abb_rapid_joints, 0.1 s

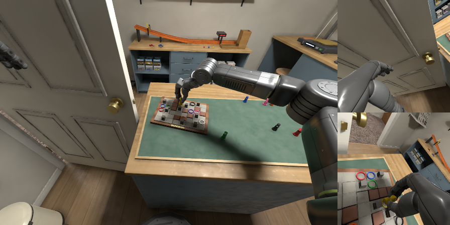R joints 99 39 -95 86 78 -54 27, 614 -148 928, 0 0 -100, 91 42 0, 6, tips 15 35 124, 24 57 125, 6 56 125, -11 43 56, -22 42 51. L joints 120 65 -66 107 -92 103 -140, 427 324 1190, 0 0 -100, -100 0 0, 96, tips 15 12 123, 21 -106 124, 4 -106 125, -13 -107 122, -28 -104 102. Torso joints 241. Base. Camera 121 -11 1332, 71 -11 -70, -13 -99 1
T_ROB_R: MoveAbsJ [99.4,38.8,-95.4,85.7,77.9,-53.6,27.2], vmax, fine, tool0;
T_ROB_R: g_MoveTo 6.1;
T_ROB_R: Set_thumb [15.2,35.5,124.3];
T_ROB_R: Set_index [23.6,57.1,125.5];
T_ROB_R: Set_middle [6.4,56.1,125.0];
T_ROB_R: Set_ring [-10.5,42.7,55.8];
T_ROB_R: Set_little [-22.1,41.6,51.1];
T_ROB_L: MoveAbsJ [119.6,65.4,-66.4,106.9,-91.6,103.0,-139.7], vmax, fine, tool0;
T_ROB_L: g_MoveTo 96.0;
T_ROB_L: Set_thumb [15.1,12.0,123.1];
T_ROB_L: Set_index [21.1,-105.6,124.2];
T_ROB_L: Set_middle [4.0,-106.2,125.3];
T_ROB_L: Set_ring [-12.6,-106.9,121.5];
T_ROB_L: Set_little [-28.2,-104.4,102.2];
Set_torso [240.6];
Set_base [0.0,0.0,0.0];

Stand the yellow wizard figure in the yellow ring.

T_ROB_R: MoveAbsJ [99.3,39.1,-95.4,85.8,77.8,-53.5,27.0], vmax, fine, tool0;
T_ROB_R: g_MoveTo 0.0;
T_ROB_R: Set_thumb [16.2,43.2,121.6];
T_ROB_R: Set_index [22.4,51.8,123.6];
T_ROB_R: Set_middle [6.1,52.8,123.6];
T_ROB_R: Set_ring [-10.7,42.9,55.5];
T_ROB_R: Set_little [-21.6,41.2,51.3];
